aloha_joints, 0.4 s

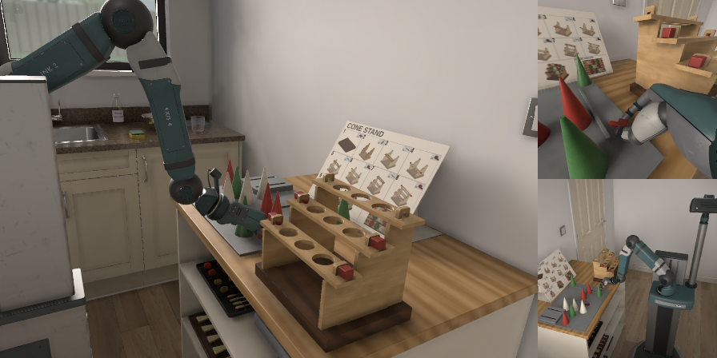R joints 106 48 121 -44 54, -63 -553 40, 34 -56 -75, -83 -55 3, 6, tips 15 32 124, 16 61 125, 6 44 69. Torso joints 722. Base. Camera -846 -124 473, 83 -47 -31, -48 -88 4
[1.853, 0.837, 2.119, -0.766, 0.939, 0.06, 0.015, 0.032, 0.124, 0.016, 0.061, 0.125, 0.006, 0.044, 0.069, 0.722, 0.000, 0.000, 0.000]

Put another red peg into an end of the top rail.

[1.830, 0.653, 2.380, -0.844, 0.940, 0.00, 0.015, 0.036, 0.123, 0.016, 0.056, 0.124, 0.006, 0.044, 0.067, 0.722, 0.000, 0.000, 0.000]
